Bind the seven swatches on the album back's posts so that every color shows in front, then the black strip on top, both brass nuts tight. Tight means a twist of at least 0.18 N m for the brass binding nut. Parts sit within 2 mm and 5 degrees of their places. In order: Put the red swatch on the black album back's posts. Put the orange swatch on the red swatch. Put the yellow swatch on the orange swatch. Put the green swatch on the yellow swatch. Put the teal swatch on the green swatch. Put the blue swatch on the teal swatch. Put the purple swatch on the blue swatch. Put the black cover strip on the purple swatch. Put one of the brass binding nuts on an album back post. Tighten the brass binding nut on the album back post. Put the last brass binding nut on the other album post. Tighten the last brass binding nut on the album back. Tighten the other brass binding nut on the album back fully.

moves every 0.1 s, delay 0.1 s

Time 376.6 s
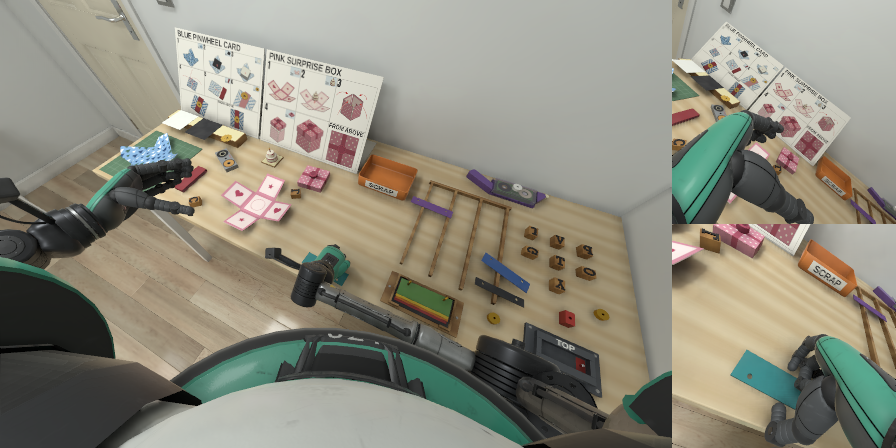C557 R492656314487599506552502585027t516518606i516577607m506543574r490540566l478539559e561601249 L432583326588533533533505406096t515512623i521394624m504394625r487393622l472396602e421592209

Rt500503500i500498500
R500502500t500504499i500497499m500500498r500500498l501500498
Rt500508497i501493497m500500497r500500497
Ri501492497m500500497r500500497l501500497
R500500500t501509498i502491498m500500497r500500497
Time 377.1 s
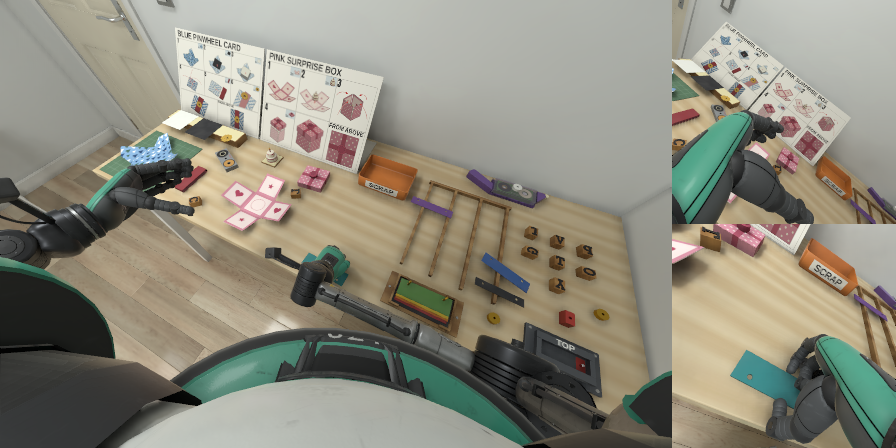C557 R492656314487599505552502585020t517523606i517571607m506543572r490540564l479539558e561601250 L432583326588533533533505406096t515512623i521394624m504394625r487393622l472396602e421592209

R500493500i501492498m500500497r500500497l501500498
R501482500t501508498m500500497r500500497l500500498e504499504
R503468499500498500500t500505499i500495499m500500497r500500497l500500498e510497506
R506460498500493500500t500504499i501496499m500500497l500500498
R511466498500482500500m500500497r500501497l500501498
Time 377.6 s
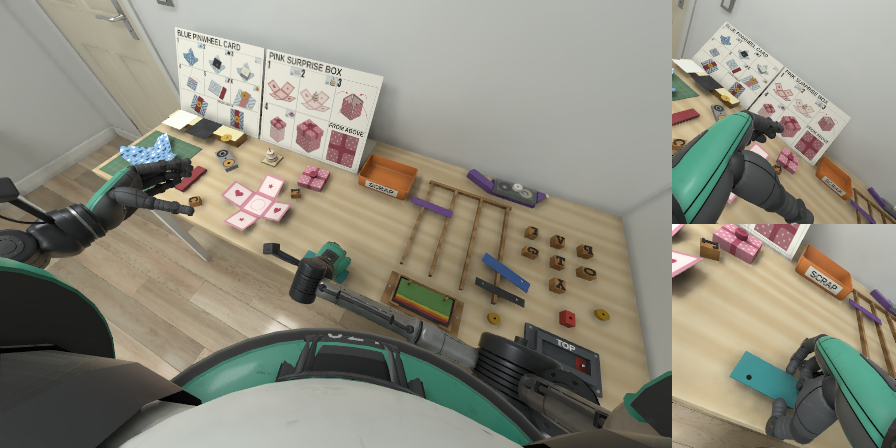C557 R492649313487599505551502586019t517523607i517571607m506544568r490540560l479539554e563600251 L432583325588533533533504406096t515512623i521394624m504394625r487393622l472396602e421592209

R516479496500470499500t500505498i501495498m500500497l500501498
R521491495500464499500t500506498m500501498
R523496494500463500500t500505498m500501498r500501499l500501499e558477502
R523499494499462501500e556472503
R523499494499462501500t500506498i500494498m500501499r500501499l500501499e551468503
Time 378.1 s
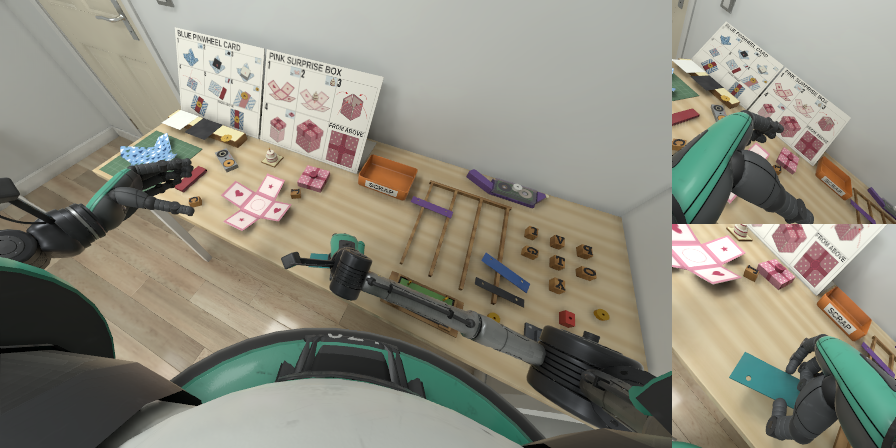C557 R501639311487599499505501600020t517523607i517571608m506544564r490541557l478541552e585594252 L432583326588533533533505406096t515512623i521394624m504394625r487393622l472396602e421592209

R523500494500463501500r500501499e545466503
R522500494500463501500t501507498i501493498
R522500494499462500500r499501499
R523499494499462500500
R523499494499463501500
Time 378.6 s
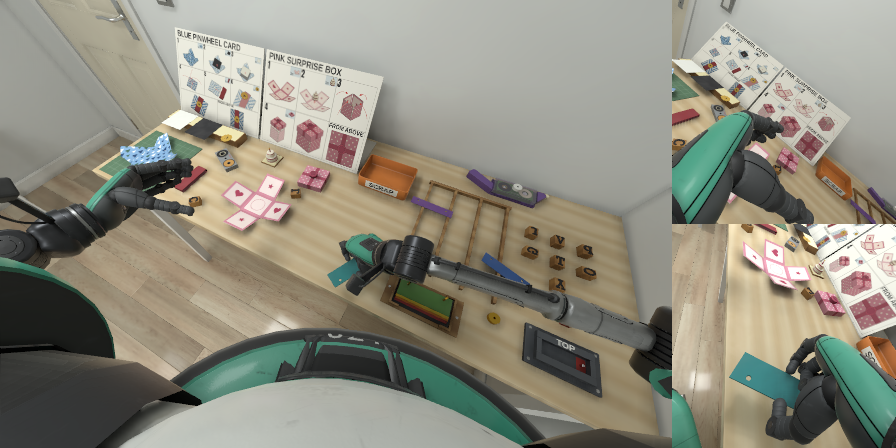C557 R512639307491599491442502581020t517523607i517571608m506545562r490542556l478542551e607577254 L432583326588533533533505406096t515512623i521394624m504394625r487393622l472396602e421592209

R523500494499463501500
R523500495499463501500
R523500495499463501500
R522500494499463501500
R521499493499462501500
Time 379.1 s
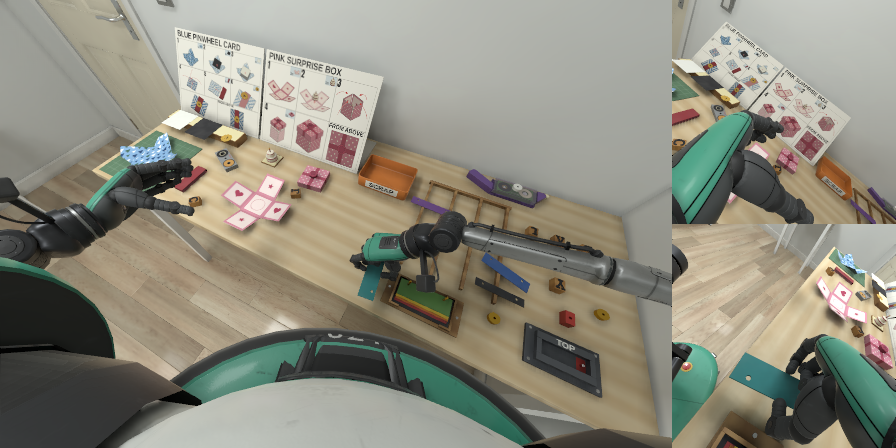C557 R524639303498599487404501529020t517523607i517571608m506545562r490543556l478542551e614563259 L432583326588533533533505406096t515512623i521394624m504394625r487393622l472396602e421592209

R521499493499462500500
R522500493499462500500
R522501494498463500500
R522501494498463500500
R522502493499462499500e489498516
